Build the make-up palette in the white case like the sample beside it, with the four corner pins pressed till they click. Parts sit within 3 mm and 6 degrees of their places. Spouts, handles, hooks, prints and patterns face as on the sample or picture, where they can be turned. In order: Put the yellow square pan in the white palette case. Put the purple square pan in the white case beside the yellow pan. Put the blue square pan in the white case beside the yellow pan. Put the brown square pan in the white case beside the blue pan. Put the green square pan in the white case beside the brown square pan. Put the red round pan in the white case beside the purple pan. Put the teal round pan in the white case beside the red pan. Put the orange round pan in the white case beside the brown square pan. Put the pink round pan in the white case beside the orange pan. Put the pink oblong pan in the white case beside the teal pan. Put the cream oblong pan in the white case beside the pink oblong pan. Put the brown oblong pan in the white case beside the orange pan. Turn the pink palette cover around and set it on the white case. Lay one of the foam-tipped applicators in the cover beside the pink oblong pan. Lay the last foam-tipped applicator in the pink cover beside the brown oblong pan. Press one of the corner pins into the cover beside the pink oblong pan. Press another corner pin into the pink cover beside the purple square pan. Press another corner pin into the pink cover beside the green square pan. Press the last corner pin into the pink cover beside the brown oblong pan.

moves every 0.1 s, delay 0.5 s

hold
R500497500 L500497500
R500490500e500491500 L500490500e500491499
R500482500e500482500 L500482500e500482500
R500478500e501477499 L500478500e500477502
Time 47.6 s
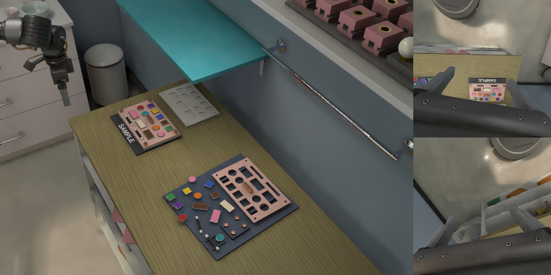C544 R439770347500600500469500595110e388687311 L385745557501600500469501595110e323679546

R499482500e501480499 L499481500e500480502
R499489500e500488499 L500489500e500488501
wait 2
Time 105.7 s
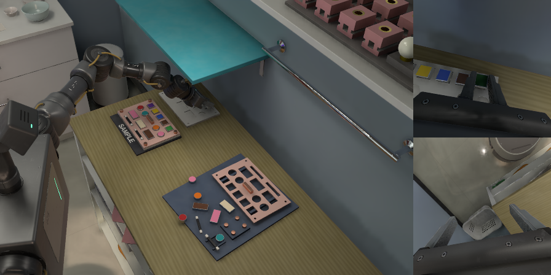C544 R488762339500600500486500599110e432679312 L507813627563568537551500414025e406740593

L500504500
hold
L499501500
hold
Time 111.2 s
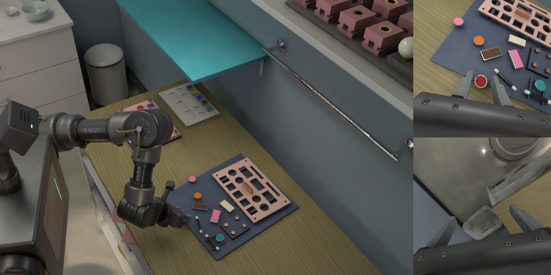C544 R488762339500600500486500599110e431679312 L483816486543575549575500434038e464712480

hold
hold
L500500501500500500494
hold
L500500500500500500494
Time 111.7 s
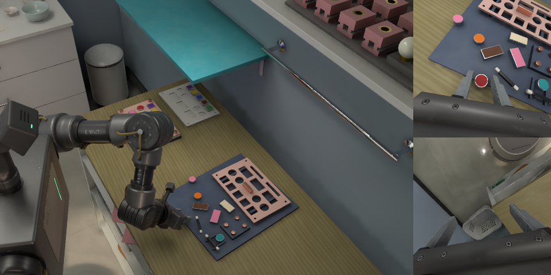C544 R488762339500600500486500599110e431679312 L483818486544575549575500434038e465714480

hold
L500500500500500500494
L500496500
L500490500
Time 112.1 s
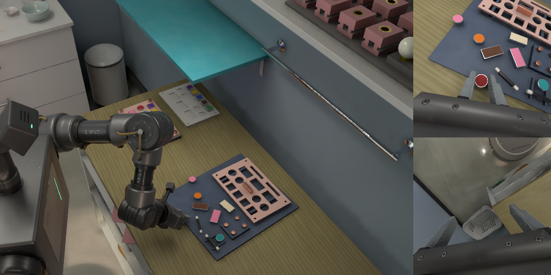C544 R488762339500600500486500599110e431679312 L483818486544575549575500434026e465714480

L499485505e496484505
L498485515e496483510
L498489527
L498494539
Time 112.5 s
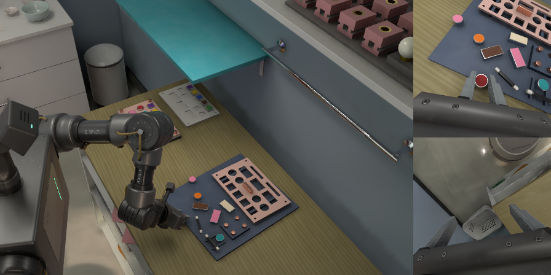C544 R488762339500600500486500599110e431679312 L483818486544575549575500434025e465714480

L497497549
L497498556500501500500
L496497561
L496497562e496495559
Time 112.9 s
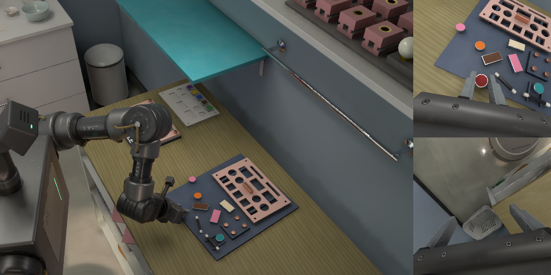C544 R488762339500600500486500599110e432679312 L483813490544575549575500434025e464709482

L496498561
L496498560e486500572
L496498561500501500500e478505583
L496498562e468508588
